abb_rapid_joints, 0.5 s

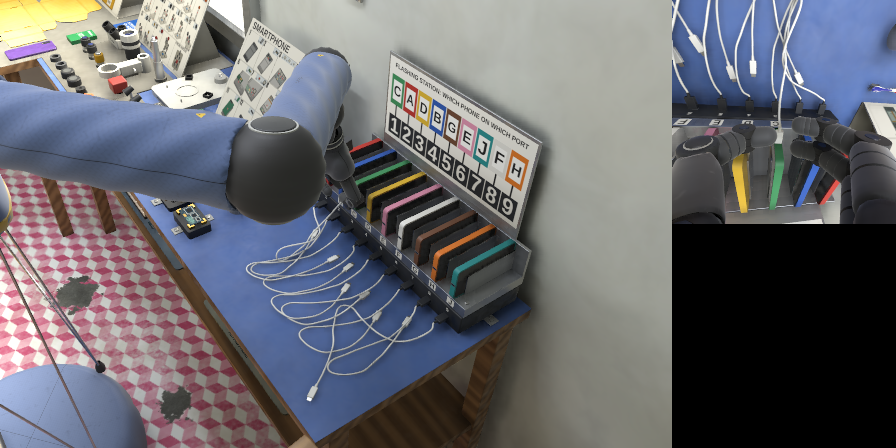R joints 97 58 -108 111 -61 -8 49, 766 -341 133, 26 14 -96, -3 99 14, 16, tips 0 -20 158, 15 18 159, -15 18 160. Torso joints 716. Base. Camera 107 -1206 1001, 45 60 -66, 81 -59 1
MoveAbsJ [96.7,58.5,-108.4,110.5,-61.1,-7.9,49.1], vmax, fine, tool0;
g_MoveTo 15.5;
Set_thumb [0.0,-19.8,158.3];
Set_index [15.2,18.0,159.5];
Set_middle [-15.2,18.4,159.6];
Set_torso [716.2];
Set_base [0.0,0.0,0.0];

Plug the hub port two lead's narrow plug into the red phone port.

MoveAbsJ [98.5,50.6,-111.2,110.4,-66.8,-4.4,42.3], vmax, fine, tool0;
g_MoveTo 15.8;
Set_thumb [0.0,-20.1,158.4];
Set_index [15.2,18.0,159.4];
Set_middle [-15.2,18.6,159.6];
Set_torso [711.2];
